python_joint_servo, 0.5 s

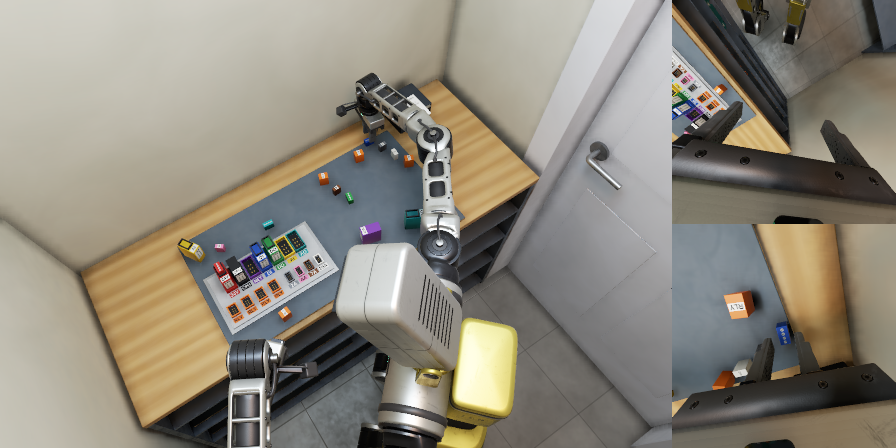R joints 87 84 -97 45 -83 82 -78, 308 -714 60, 0 0 -100, 62 -79 0, 30. L joints 135 39 -96 111 -49 98 -106, 318 126 328, 0 0 -100, 0 100 0, 110. Torso joints 417. Base. Camera 97 259 1301, 17 -45 -88, -97 -24 -6
right.servo_j([1.510, 1.469, -1.698, 0.787, -1.443, 1.430, -1.358])
right.gripper.move(0.030)
left.servo_j([2.361, 0.679, -1.677, 1.945, -0.855, 1.712, -1.856])
left.gripper.move(0.110)
torso.move(0.417)
base.move(0.000, 0.000, 0.000)

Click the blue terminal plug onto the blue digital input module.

right.servo_j([1.472, 1.463, -1.710, 0.785, -1.410, 1.392, -1.357])
